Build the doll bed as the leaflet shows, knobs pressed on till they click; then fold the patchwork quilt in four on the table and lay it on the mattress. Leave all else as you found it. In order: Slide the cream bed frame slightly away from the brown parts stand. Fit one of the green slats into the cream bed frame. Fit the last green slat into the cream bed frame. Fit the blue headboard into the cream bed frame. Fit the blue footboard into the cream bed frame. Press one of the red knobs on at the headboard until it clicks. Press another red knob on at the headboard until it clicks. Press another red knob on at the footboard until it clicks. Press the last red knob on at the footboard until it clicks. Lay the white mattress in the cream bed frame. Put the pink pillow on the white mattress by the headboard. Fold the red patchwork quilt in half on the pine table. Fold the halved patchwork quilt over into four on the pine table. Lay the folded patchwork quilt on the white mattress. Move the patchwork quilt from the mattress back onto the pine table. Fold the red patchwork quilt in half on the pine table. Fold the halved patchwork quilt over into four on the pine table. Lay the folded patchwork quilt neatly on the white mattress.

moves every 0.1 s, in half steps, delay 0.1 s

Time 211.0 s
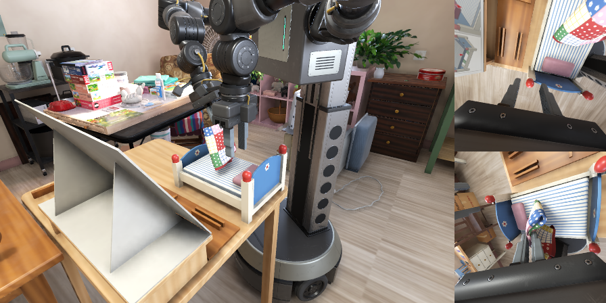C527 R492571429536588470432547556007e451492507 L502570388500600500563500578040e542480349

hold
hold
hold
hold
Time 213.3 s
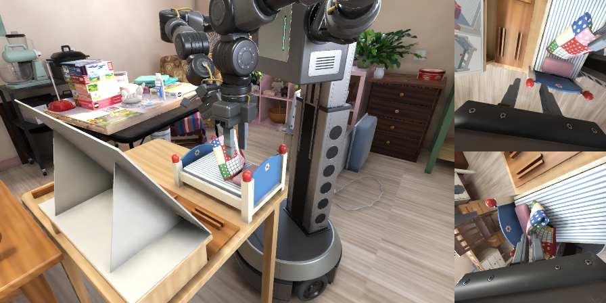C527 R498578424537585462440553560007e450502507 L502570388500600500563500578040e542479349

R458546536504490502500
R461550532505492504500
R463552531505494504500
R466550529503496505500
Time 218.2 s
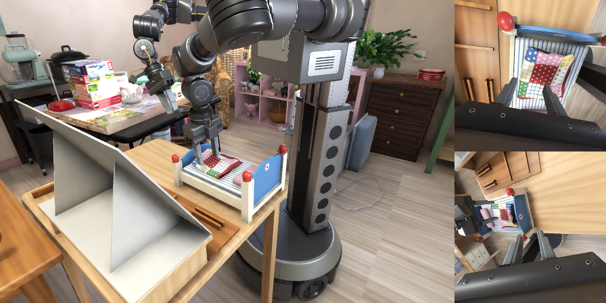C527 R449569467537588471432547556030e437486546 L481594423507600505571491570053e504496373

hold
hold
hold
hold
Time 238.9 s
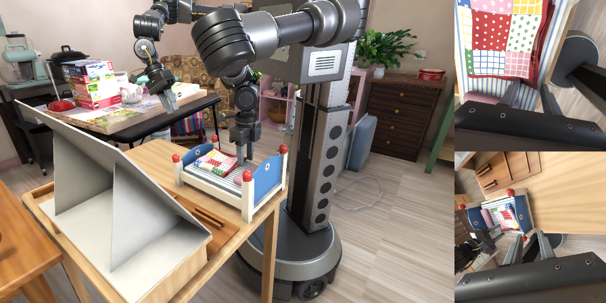C527 R449569467536588471432547556030e437486546 L510604435498600498563503578042e496509384

L489502485
L491502489
L498502497502500499497
hold
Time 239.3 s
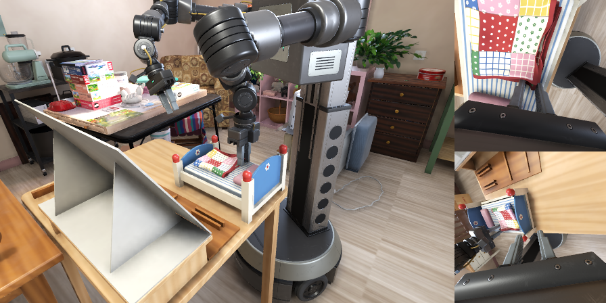C527 R449569467536588471432547556030e437486546 L509604433498600497563503578022e498509381

hold
hold
hold
L494502494500500500490
L490502487500500500490
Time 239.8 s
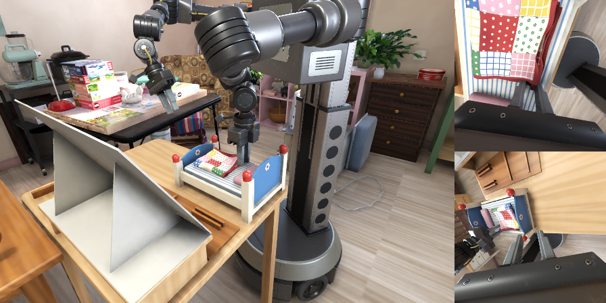C527 R449569467536588471432547556030e437486546 L509604433498600498563503578020e498509381

L491502489500500500495
L497502495499500498495
L499502498
L499500498
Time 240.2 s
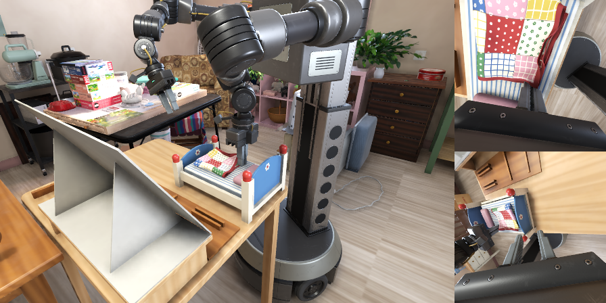C527 R449569467536588471432547556030e437486546 L508604431498600498563503578003e499508379

L499484498500500496500
L499468498499500491500
L494454501498500489500
L489454504495500491500
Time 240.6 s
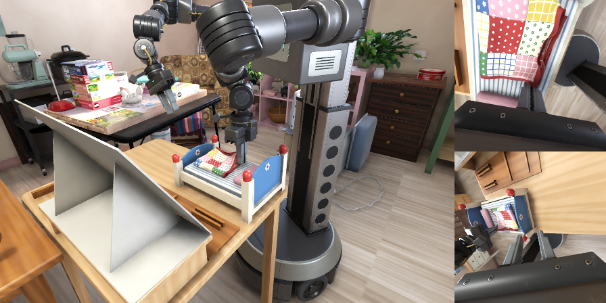C527 R449569467536588471432547556030e437486546 L507601431501600497563501577003e499505379

L490470503
L497488502
hold
hold
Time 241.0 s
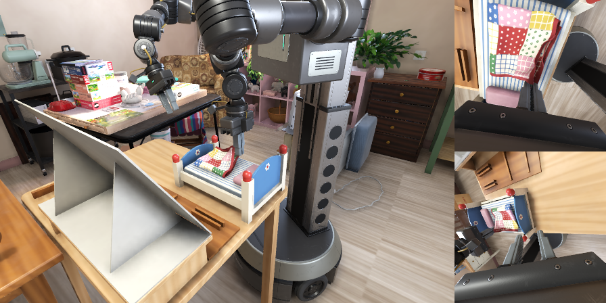C527 R449569467536588471432547556030e437486546 L506594431505600495563500577003e498499381

hold
hold
L505514501504500502500
L509528499506500506500
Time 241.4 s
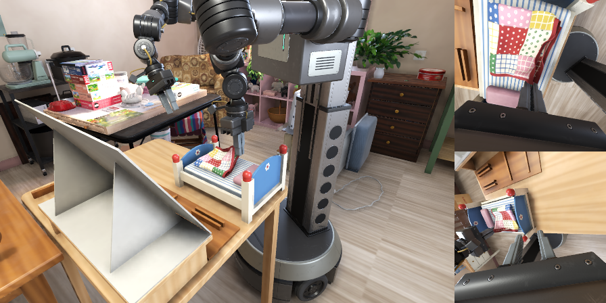C527 R449569467536588471432547556030e437486546 L506594431505600495563500577003e498498381

L512534500507500508500
L510530501506500506500
L504524502
L496516500501498502500
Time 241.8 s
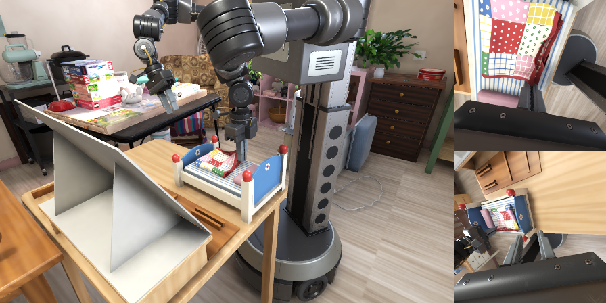C527 R449569467536588471432547556030e437486546 L508600431501600499563500577003e500505378

hold
L497502499501500502500
hold
hold
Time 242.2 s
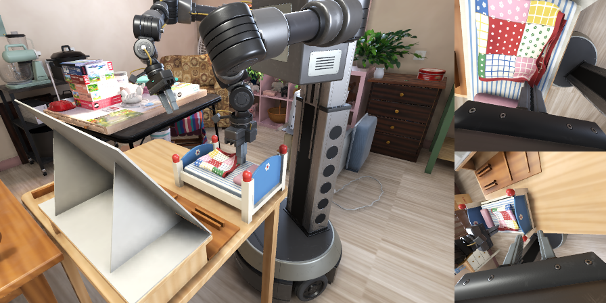C527 R449569467536588471432547556030e437486546 L507602431500600500563500578003e501508377

L502498503500500500529
L505494504
L510490506
L515486503
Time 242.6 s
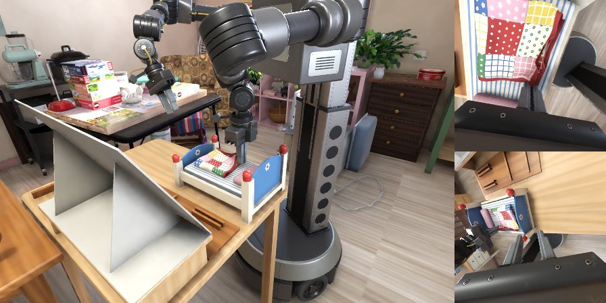C527 R449569467536588471432547556030e437486546 L508602432500600500563500578009e501507377

L515470503e492466510
L511450498e493444504
L498426485
L487408470
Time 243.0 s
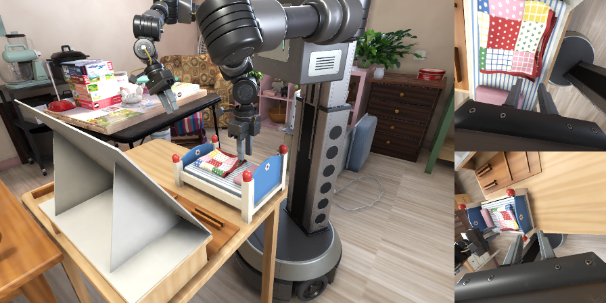C527 R449569467536588471432547556030e438485546 L510596432500600500563500578032e499501378

L478406455502500496500
L473410446504500495500
L466416439508500493500
L465422440508500493500
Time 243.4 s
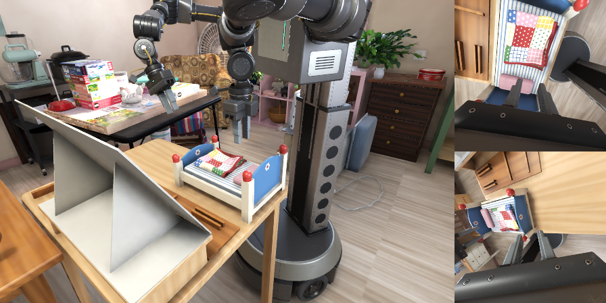C527 R449569467536588471432547556030e437486546 L507577424501600502563498578032e511483368

L471438450506500494500
L479454464504500495500
L488474479
hold
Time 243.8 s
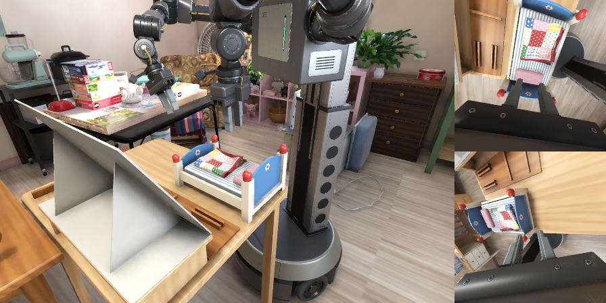C527 R449569467536588471432547556030e437485546 L501565414505600506563492577032e525474359

hold
hold
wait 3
L500502500
hold
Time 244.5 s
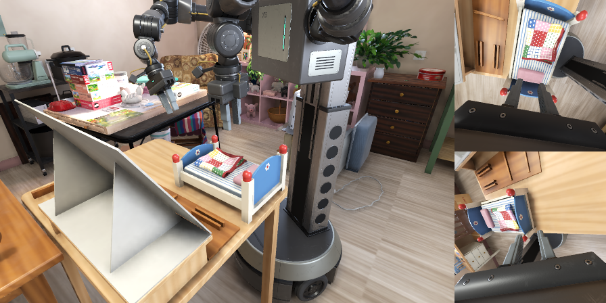C527 R449569467536588471432547556030e437485546 L500563412506600507563491577032e526474359

hold
hold
hold
hold
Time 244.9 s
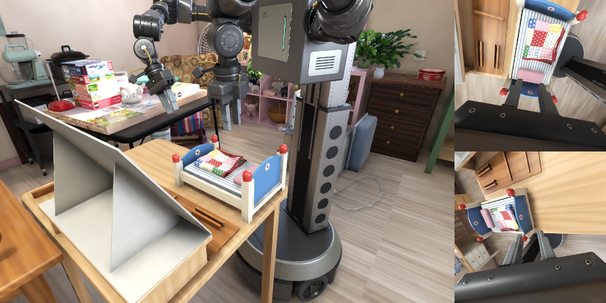C527 R449569467536588471432547556030e437485546 L500563412506600507563491577032e526474359

hold
hold
hold
hold
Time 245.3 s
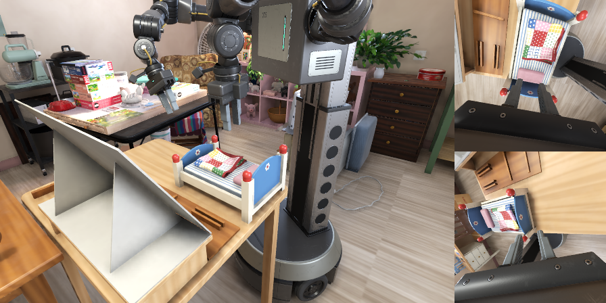C527 R449569467536588471432547556030e437485546 L500563412506600507563491577032e526474359

done
